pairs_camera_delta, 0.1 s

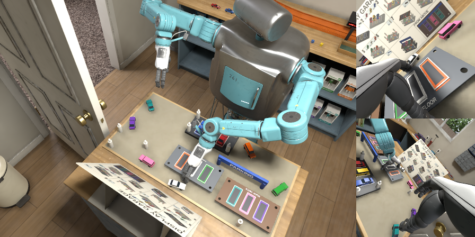R -60 -176 1119, -2 59 81, -21 79 -58, 80, tips 15 0 124, 21 94 125, 4 94 125. L 65 209 1122, -2 59 81, 54 -67 51, 96, tips 16 23 117, 21 -117 118, 4 -117 119. Base. Camera 1910, 2 -59 -81

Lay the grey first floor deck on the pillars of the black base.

R: position x=+0 y=+0 z=+0 grip=+1 thumb thumb_x=+0 thumb_y=+0 thumb_z=+0 index index_x=+0 index_y=+0 index_z=+0 middle middle_x=+0 middle_y=+0 middle_z=+0 | L: position x=+0 y=+2 z=+3 thumb thumb_x=+0 thumb_y=+0 thumb_z=+0 index index_x=+0 index_y=+0 index_z=+0 middle middle_x=+0 middle_y=+0 middle_z=+0 | base forward=+0 left=+0 turn_left=+0.0
